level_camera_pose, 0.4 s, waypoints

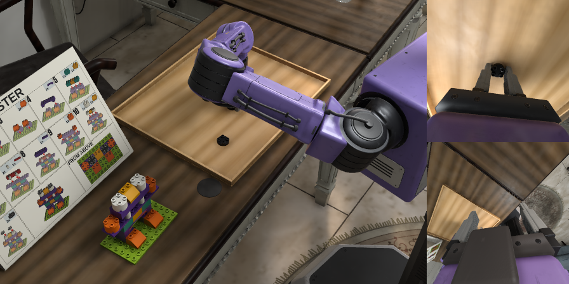R 306 767 1538, 0 100 0, 98 0 21, 94. L 54 1049 1192, 0 100 0, -84 0 54, 30. Camera 1069, 0 71 70, 100 0 0
R576692634500600500598500521094 L513762548500600500416500554030

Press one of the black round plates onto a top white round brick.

L511753544500600500416500554001
